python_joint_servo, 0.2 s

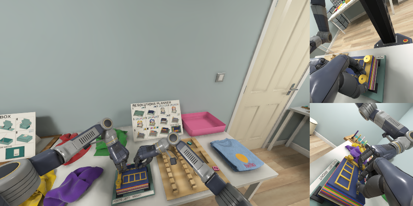R joints 32 48 -57 78 96 -75 -65, 493 -13 83, 1 44 -90, 0 90 44, 0, tips 15 39 123, 16 59 125, 6 44 74, -10 40 66, -22 39 59. L joints 18 84 -89 50 120 -100 -109, 503 87 86, 0 0 -100, 80 61 0, 19, tips 16 -30 124, 24 -63 125, 6 -64 125, -10 -42 56, -22 -42 51. Torso joints 478. Base. Head -12 24. Camera 121 -20 614, 89 -19 -41, -21 -98 0
right.servo_j([0.567, 0.832, -0.990, 1.361, 1.670, -1.309, -1.127])
right.gripper.move(0.000)
right.move_thumb(0.015, 0.039, 0.123)
right.move_index(0.016, 0.059, 0.125)
right.move_middle(0.006, 0.044, 0.074)
right.move_ring(-0.010, 0.040, 0.066)
right.move_little(-0.022, 0.039, 0.059)
left.servo_j([0.310, 1.467, -1.551, 0.866, 2.088, -1.741, -1.896])
left.gripper.move(0.019)
left.move_thumb(0.016, -0.030, 0.124)
left.move_index(0.024, -0.063, 0.125)
left.move_middle(0.006, -0.064, 0.125)
left.move_ring(-0.010, -0.042, 0.056)
left.move_little(-0.022, -0.042, 0.051)
torso.move(0.478)
base.move(0.000, 0.000, 0.000)
head.move(-0.210, 0.420)

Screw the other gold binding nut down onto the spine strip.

right.servo_j([0.560, 0.816, -1.001, 1.342, 1.656, -1.303, -1.147])
right.gripper.move(0.027)
right.move_thumb(0.013, 0.009, 0.127)
right.move_middle(0.006, 0.043, 0.074)
right.move_ring(-0.010, 0.040, 0.065)
left.servo_j([0.238, 1.482, -1.573, 0.783, 2.076, -1.824, -2.045])
left.gripper.move(0.004)
left.move_thumb(0.015, -0.034, 0.123)
left.move_index(0.023, -0.060, 0.125)
left.move_middle(0.006, -0.062, 0.124)
left.move_ring(-0.011, -0.042, 0.056)
left.move_little(-0.021, -0.041, 0.052)
head.move(-0.210, 0.418)
